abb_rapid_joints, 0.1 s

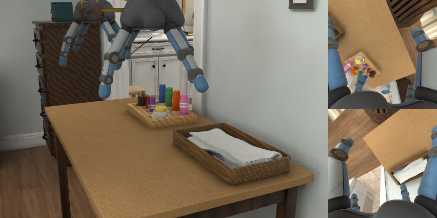R joints 77 74 -106 138 67 -91 50, 444 -297 259, 0 0 -100, 97 22 0, 195, tips 0 -110 179, 145 0 157, 0 110 179, -146 0 157. L joints 53 68 -104 136 65 -97 98, 441 140 257, 0 1 -100, -97 -23 0, 195, tips 0 110 179, 146 0 157, 0 -110 179, -146 0 158. Torso joints 507. Base. Camera 162 -975 408, 40 88 -27, 91 -41 0
T_ROB_R: MoveAbsJ [76.9,73.9,-106.2,137.6,67.1,-91.0,49.8], vmax, fine, tool0;
T_ROB_R: g_MoveTo 195.4;
T_ROB_R: Set_thumb [0.0,-110.0,179.0];
T_ROB_R: Set_index [145.5,0.3,157.3];
T_ROB_R: Set_middle [-0.3,110.1,179.2];
T_ROB_R: Set_ring [-146.1,0.1,157.3];
T_ROB_L: MoveAbsJ [53.1,68.3,-103.7,136.5,65.1,-97.1,98.1], vmax, fine, tool0;
T_ROB_L: g_MoveTo 195.4;
T_ROB_L: Set_thumb [0.0,110.2,179.2];
T_ROB_L: Set_index [146.2,-0.2,157.1];
T_ROB_L: Set_middle [0.4,-109.6,179.0];
T_ROB_L: Set_ring [-145.8,-0.1,157.6];
Set_torso [506.7];
Set_base [0.0,0.0,0.0];

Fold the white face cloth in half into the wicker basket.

T_ROB_R: MoveAbsJ [77.1,73.9,-106.3,137.9,67.2,-91.1,49.9], vmax, fine, tool0;
T_ROB_R: Set_thumb [0.0,-110.1,179.1];
T_ROB_R: Set_index [145.5,0.3,157.2];
T_ROB_R: Set_middle [-0.3,110.0,179.3];
T_ROB_L: MoveAbsJ [53.2,68.5,-103.8,136.8,65.3,-97.1,98.3], vmax, fine, tool0;
T_ROB_L: Set_thumb [0.0,109.4,179.2];
T_ROB_L: Set_index [146.1,-0.2,157.2];
T_ROB_L: Set_middle [0.4,-109.6,179.1];
T_ROB_L: Set_ring [-145.9,-0.1,157.8];
Set_base [0.0,-0.1,0.0];
